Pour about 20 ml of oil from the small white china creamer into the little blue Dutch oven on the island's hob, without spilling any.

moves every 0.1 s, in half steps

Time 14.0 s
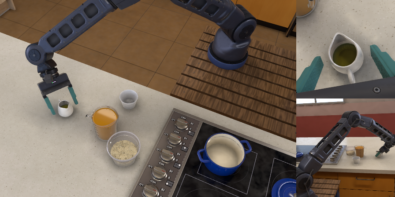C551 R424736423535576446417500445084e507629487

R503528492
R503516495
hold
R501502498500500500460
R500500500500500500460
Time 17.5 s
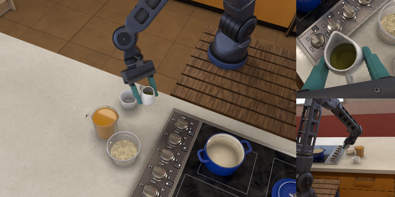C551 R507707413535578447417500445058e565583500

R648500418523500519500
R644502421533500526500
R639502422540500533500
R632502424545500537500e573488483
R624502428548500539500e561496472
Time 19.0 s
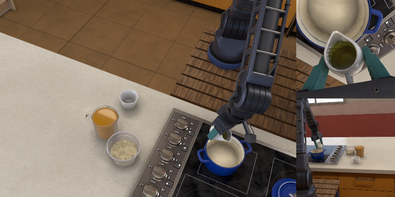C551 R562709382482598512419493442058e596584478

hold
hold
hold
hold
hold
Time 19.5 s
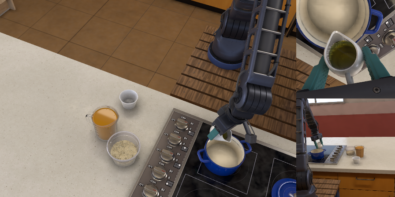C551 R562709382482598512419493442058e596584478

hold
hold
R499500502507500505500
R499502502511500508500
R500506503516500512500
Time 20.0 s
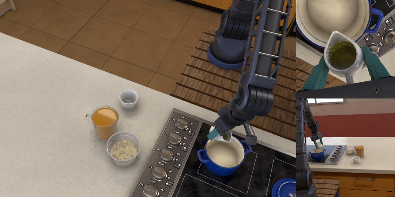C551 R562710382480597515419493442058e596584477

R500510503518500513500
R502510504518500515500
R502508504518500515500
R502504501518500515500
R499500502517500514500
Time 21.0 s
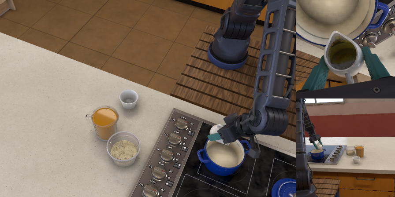C551 R562711383465587535420492440058e600590465

R501500498510500510500
R500498500511500508500
R501498498511500508500
R501498498510500507500
R501498498509500509500
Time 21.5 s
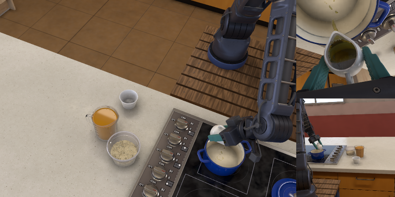C551 R562711383460582541421492439058e601592461

R501498498509500509500
R502498501510500507500
R500498500510500507500
R500498500510500507500
R501500498509500509500
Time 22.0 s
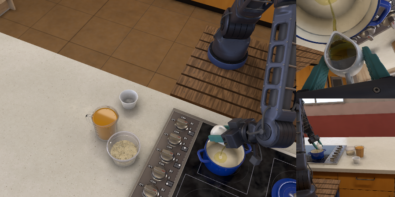C551 R562711383456577546421492439058e603594458

R501500498509500509500
R501500498510500507500
R501498498508500506500
R501498498508500506500
R501498498508500506500
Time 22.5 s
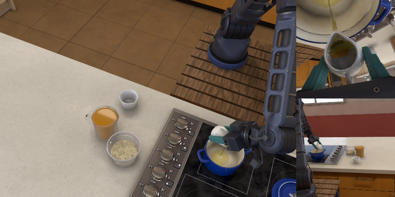C551 R562711382453572550422491438058e604596455

R501500498508500506500
R501500498507500505500
R503500500505500503500
R501498498504500505500
hold
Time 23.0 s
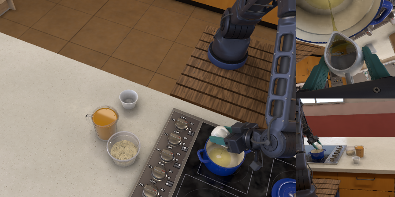C551 R563711382451569553422491438058e605597452

R500498500
hold
R500500500498500499500
R499500502491500491500
R498500503482500485500
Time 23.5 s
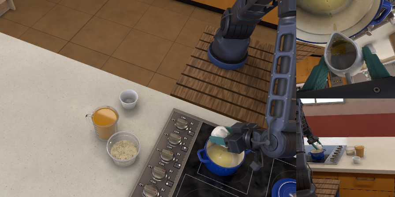C551 R563711382451570552422491438057e605597452

R497500505470500476500
R497502505462500471500
R497502505458500466500
R499500502457500464500
R500500500460500467500
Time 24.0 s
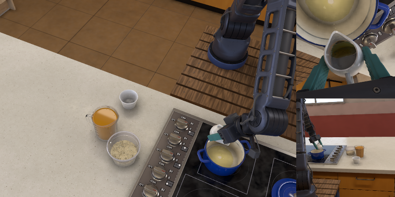C551 R562711383467589532420492440057e600590465

R500500500464500472500
R500500500475500480500
hold
hold
hold
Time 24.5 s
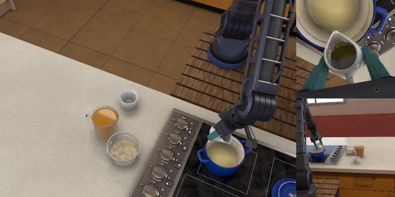C551 R562712383477595520419493441057e597586473

hold
hold
hold
R493498503495500497500
R485498507490500493500
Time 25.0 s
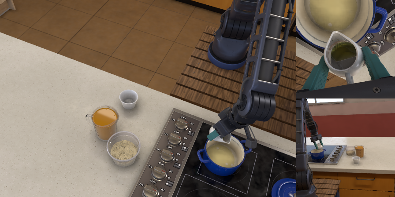C551 R562712383478596519419493441057e597586474

R468496517482500487500
R453494525473500479500
R433490536462500471500
R415490548453500462500
R402488556447500458500e465474591
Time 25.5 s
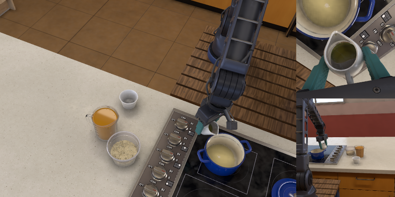C551 R551711389495600498418495442057e591582485

R390490562443502455500e471480575
R385490563444502458500e468488556
R383490562446502459500e454496541
R378490566449500461500
R367490570449500461500
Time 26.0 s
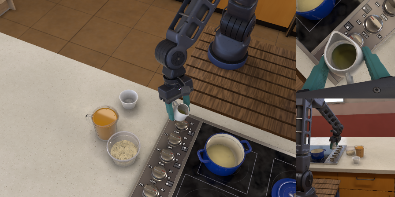C551 R529709401523591464417499444057e583579496

R358492576453500467500
R349492582462500473500
R344494586474500482500
R341496586
R338500584493500495500e413534492
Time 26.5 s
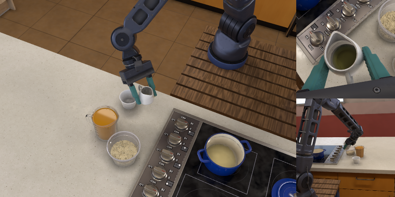C551 R500708417536577447417500444057e565584498

R335500577e412538487
R328500560
R325500536
R320502512
R319508497
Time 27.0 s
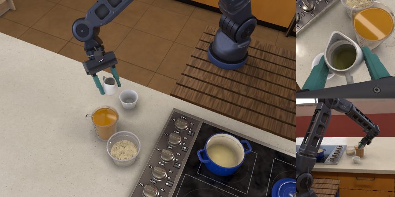C551 R467708426536576447417500444057e546593494

R319518490e377592462
R321532486e376604461
R333556487
R349584489
R379604488
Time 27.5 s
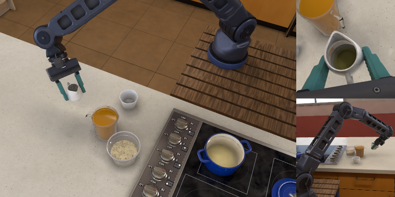C551 R434717424536577447417501444057e522613487

R411616491
R444610492
R469594495
R484572498
R493552500
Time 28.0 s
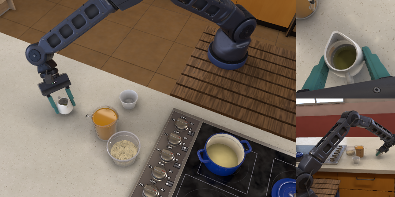C551 R424736423536576446417500444057e508629485

R498534499e490518490
R500520500
hold
hold
hold
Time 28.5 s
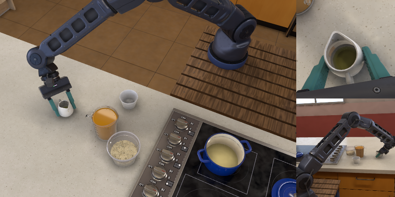C551 R424739422536576446417500444057e507631484

R500502500500500500526
hold
hold
hold
hold
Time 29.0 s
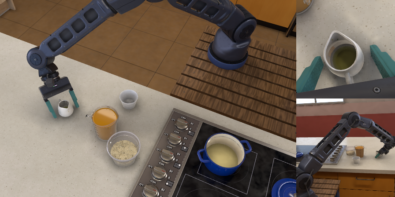C551 R424740422536576446417500444083e507631484

R500498500
R499492502
R497482505
R492462511
R486438520
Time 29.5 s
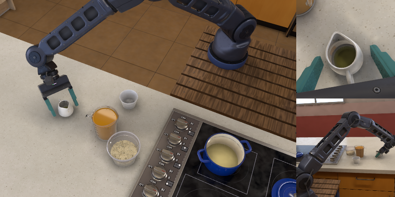C551 R423736423536576446417500444083e507630484

R480414528
R477396535
R475390539
R474390540e515470523
R475406539
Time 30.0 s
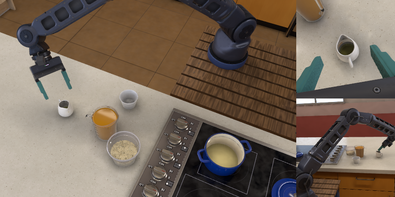C551 R419717430536576446417500445083e510624489

R481430531
R488452521
hold
R497488505
hold
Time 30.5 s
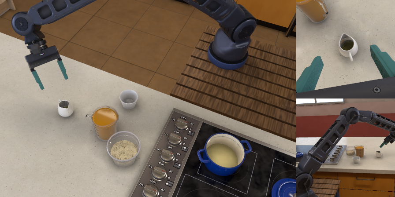C551 R417709433536576446417500444083e511622491

hold
hold
hold
hold
hold
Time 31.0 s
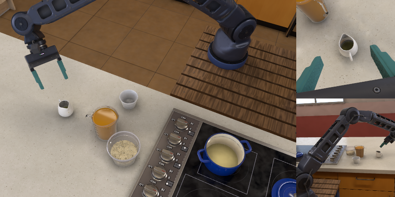C551 R417709433536576446417500444083e511622491

hold
hold
hold
hold
hold
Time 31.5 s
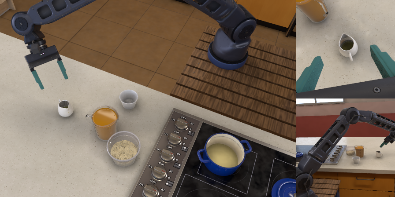C551 R417709433536576446417500444083e511623491

hold
hold
hold
